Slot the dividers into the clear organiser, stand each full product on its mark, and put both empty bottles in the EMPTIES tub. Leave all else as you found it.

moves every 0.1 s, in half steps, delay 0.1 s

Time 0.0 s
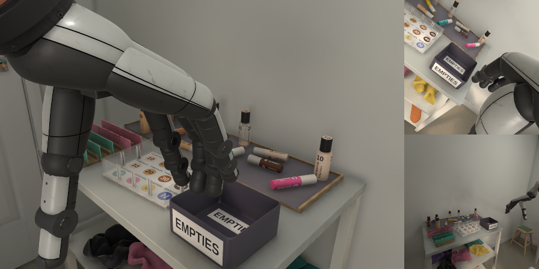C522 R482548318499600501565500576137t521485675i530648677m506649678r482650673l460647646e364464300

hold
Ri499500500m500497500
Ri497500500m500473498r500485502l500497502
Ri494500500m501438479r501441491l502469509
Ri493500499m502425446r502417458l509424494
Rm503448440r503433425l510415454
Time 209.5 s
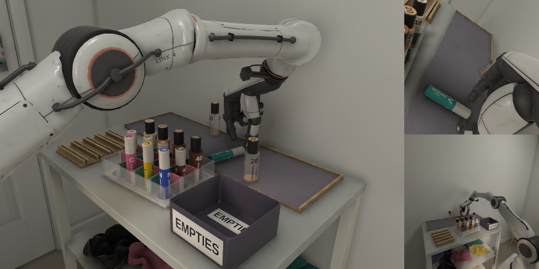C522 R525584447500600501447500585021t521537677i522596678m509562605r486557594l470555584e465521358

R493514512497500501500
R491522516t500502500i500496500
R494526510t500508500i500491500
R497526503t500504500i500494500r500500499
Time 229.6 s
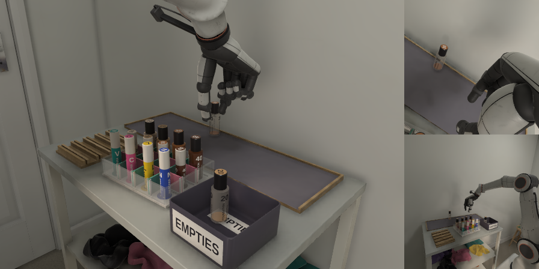C522 R507561437486598512568501573022t522537676i522597678m509562604r486557593l469556584e424482332

R496504580509536504500t500498501i499500500m500500502r500500501l501500501
R497504578507536503500t500500501
R497504577508536501500t500499500
R497504577510536502500t500501500
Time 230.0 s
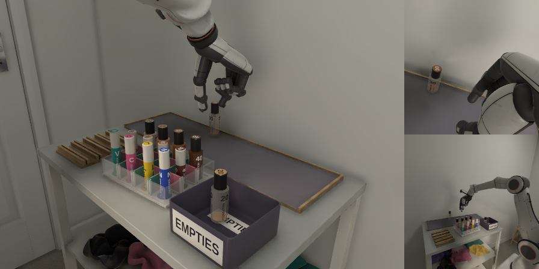C522 R507562456487597520586501551022t521536677i521597678m509561606r486557594l470556585e427486342

R497502577510536502500i500499500
R497504577508536501500t500501500
R496504574508536501500
R496504563508530501500
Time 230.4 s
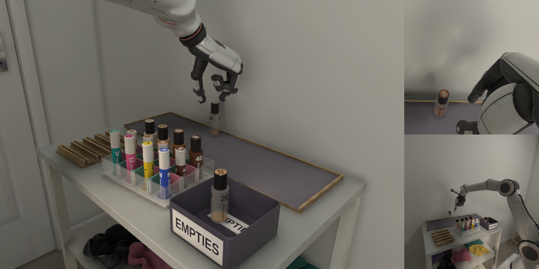C522 R507563475492595530597501523021t521537677i521597678m509561606r486557594l470556585e429492354

R497502551507524499500
R498500536505518498500
R498500521504510500500
R499498508
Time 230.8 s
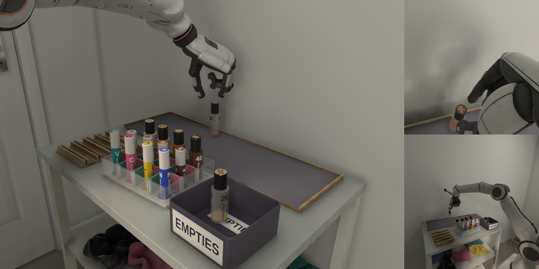C522 R507564484497594533600500510021t521537677i521596678m509561606r486557594l470556585e429497362

R499498502502502501500
hold
R501498498500500500500
hold
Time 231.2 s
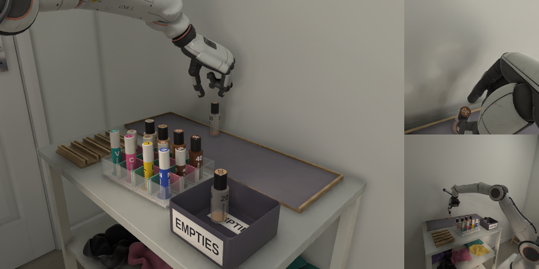C522 R507564485497594534600500508021t521537677i521596678m509561606r486557594l470556585e429498363

hold
hold
hold
R501498496
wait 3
R503502499
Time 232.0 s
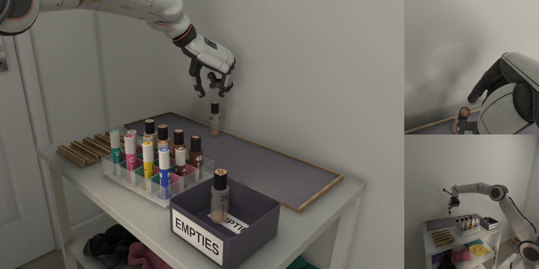C522 R507564485497594534600500508021t521537677i521596678m509561606r486557594l470556585e430498363

R506508500
R512520503
R512526503
R508530501
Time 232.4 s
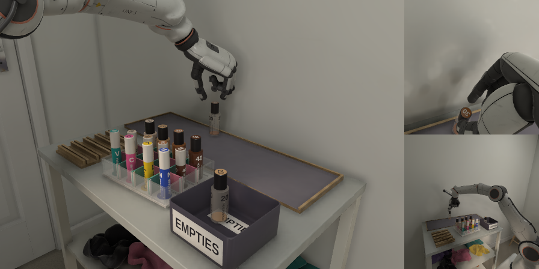C522 R509569486497594534600500508021t521537677i521596678m509561606r486557594l470556585e431500364

R503528499t500503500i500497500
R501520498t500509500i501491500
R499512497t500501500i500497500
Rt500505499i500495499m500500498r500500498l500500499
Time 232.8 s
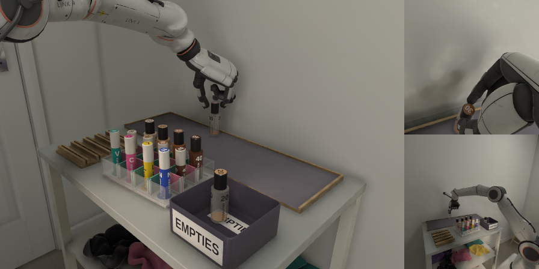C522 R509573486497594534600500508014t521541677i522591678m509562606r486557594l470556585e431500365

R499500497t500501500i500497500m499500500r500499500l500499500
Rt500504500i500496500r500500501l500500501
Rt500503500i500496500r500500501l500500501
Rt500504500i500498500
Rt500503499i500496499m500500499r500500499l501500499
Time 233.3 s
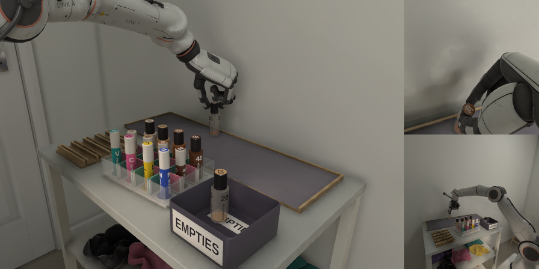C522 R509573486497594534600500508009t522545677i522588678m509561606r486557594l469555585e431500365

Rt500507498i501492498m500500496r500500496l501501497
Rt501511497i502487496m500499495r500500496l501501496
Rm500500495r500500496l501501496
Rt501513497m500500495r500500496l501501496
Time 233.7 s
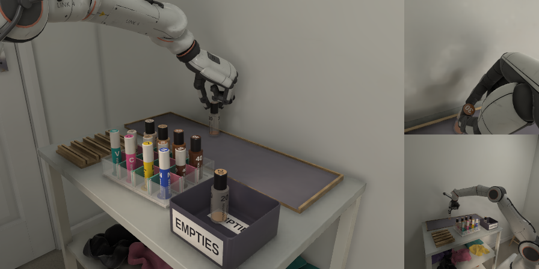C522 R509573486497594534600500508007t522545677i522586678m509561601r486557590l470556581e431500365

Rm500500496r500500496
Rm500500496r500501496l500501497
Ri502488497m500500496r500501496l500501497
Rm500500496r500501496l500501497
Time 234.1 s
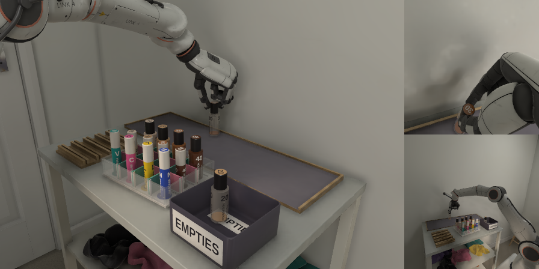C522 R509573486497594534600500508007t522546677i522586678m509562596r486558585l470558577e431500365

R501496498m500500496r500501496l500501497
R501488498m500501496l500501497
R500480494r499502498
R503472475500494500500m500502498r499502498
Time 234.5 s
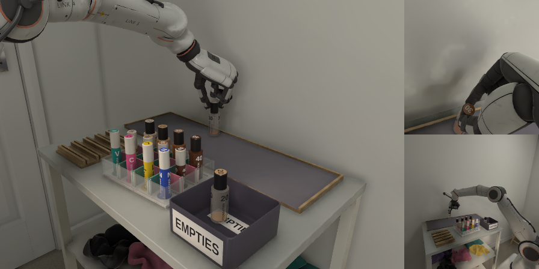C522 R509572486497594534600500508008t522546677i523586678m509563590r486559581l469559573e431500365

R505470455500486500500
R509472428500476500500
R510476409500470500500
R512480399500468500500
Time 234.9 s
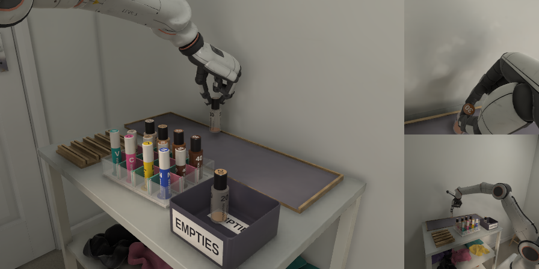C522 R510567475493594533598500521008t522546677i523586678m509564589r486560580l469559572e429491351

R514482396500468500500
R514482400499468502500
R513484404499468502500
R512484406497470501500
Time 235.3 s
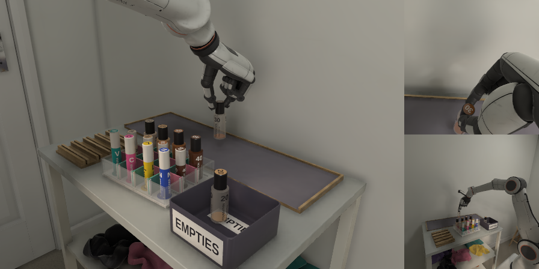C522 R512563453485594531590499544008t522546677i523586678m509564589r486560580l469559572e427484336

R512484406497470501500
R511484403497468501500
R512484399499466502500
R512482395499464502500
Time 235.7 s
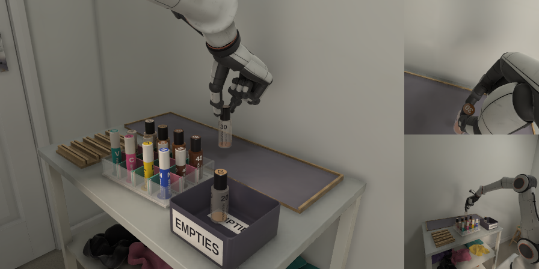C522 R514560432479594526577499564008t522546677i523586678m509564589r486560580l469559572e425481327

R511482392499464502500
R511482392497464503500
R511482392497464503500
R512482395497464503500
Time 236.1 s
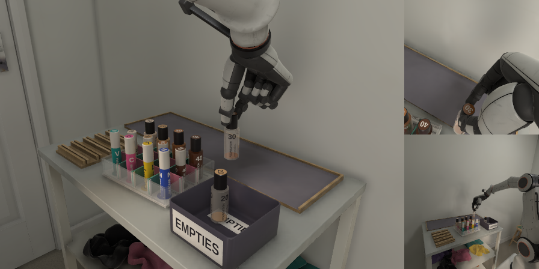C522 R517556409474594520558498582008t522546677i523586678m509564589r486560580l469559572e426481321

R512484395497462503500
R512486395496464505500
R509486396496464505500
R508492406496468505500
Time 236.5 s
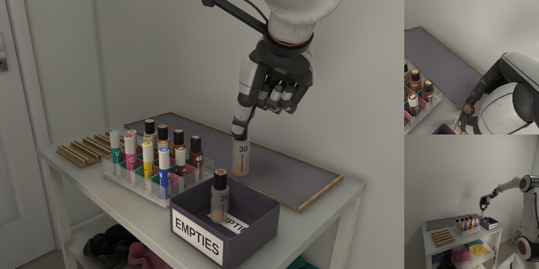C522 R519552386470594513534499594008t522546677i523586678m509564589r486560580l469559572e433482318

R507500423497474503500
R505510444499480504500
R503516467499488504500
R501516487497494503500
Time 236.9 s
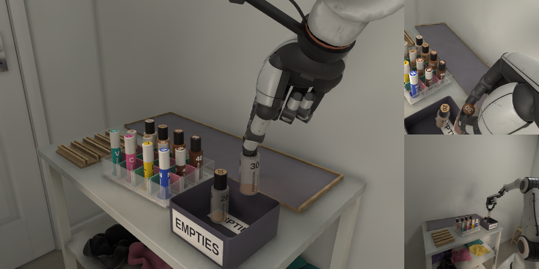C522 R520553371468594508518498598008t522546677i523586678m509564589r486560580l469559572e438484317

hold
R498500499
hold
R498498499499500502500
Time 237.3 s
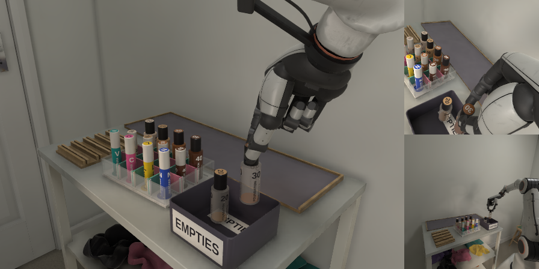C522 R520555370467594506516500599008t522546677i523586678m509564589r486560580l469559572e439485317

hold
hold
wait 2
R496500500
hold
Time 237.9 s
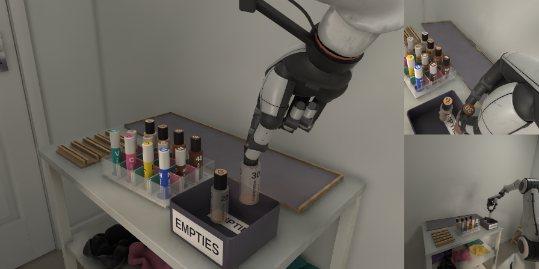C522 R520555370466594505516500599008t522546677i523586678m509564589r486560580l469559572e440485317

hold
hold
R501502503
R501510507
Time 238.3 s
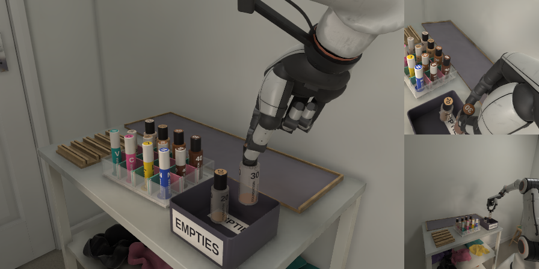C522 R520555370466594505516500599008t522546677i523586678m509564589r486560580l469559572e440485317

R500528506
R497544501
R498554499501500498500
R501556498
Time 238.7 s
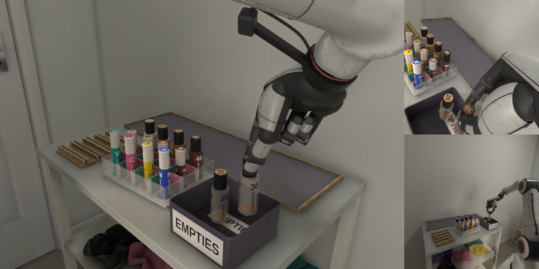C522 R520566371466594505516500599008t522546677i523586678m509564589r486560580l469559572e441486318

R500550500
R498542499
R498528499
R499516497
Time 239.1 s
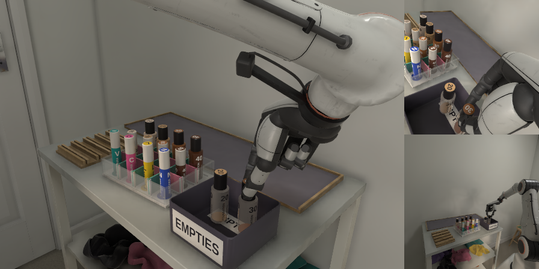C522 R521574371466594506516500599008t522546677i523586678m509564589r486560580l469559572e443487318

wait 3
R498504499
R498502499t501509498i501491497r500501499
R498502499t500503499i500497499
R498500499t500499500i500501500r500499500
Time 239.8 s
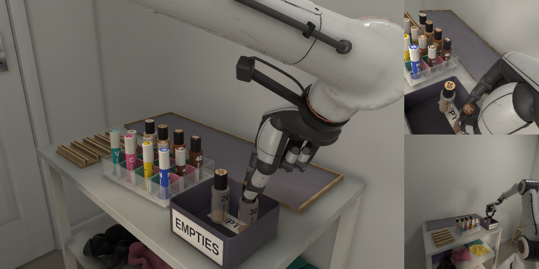C522 R521574371467594506516500599009t522546677i523586678m509564589r486560580l469559572e444487318

Rt500499500i500501500r500499500
Rt500499500i500502500
Rt500498500i500502500
Rt500494500i499506500m500499502r500500502l500499502
Rt500490500i499511500m500501505r500497504
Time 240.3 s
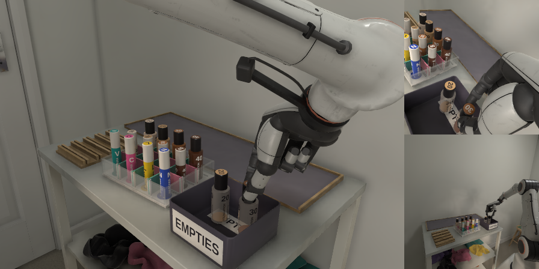C522 R521574371467594506516500599015t522541677i522590678m509564590r486559580l469559573e444487318

Rt500491500i499510500m500500507r500498508l501498507
Rm500496508l501499505
Rm500498509r500500504l500499503
Rm500499507r500500503l501498504
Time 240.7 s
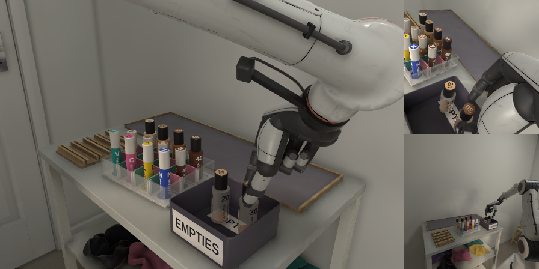C522 R521574371467594506516500599027t522533677i522600678m509561599r486557588l469557579e444487318

Rm500500503r500500503l501498504
Rm500500503r500500503l501499504
Rr500500503
Rl500501502
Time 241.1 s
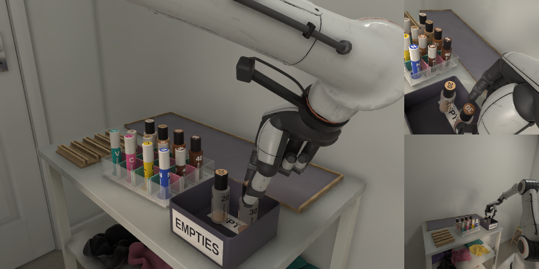C522 R521574371467594506516500599027t522533677i522601678m509561605r486557593l470555584e444487318

R498496499r500500502
R498492499
R498484499
R496466499
R493450495t500498500i500502500
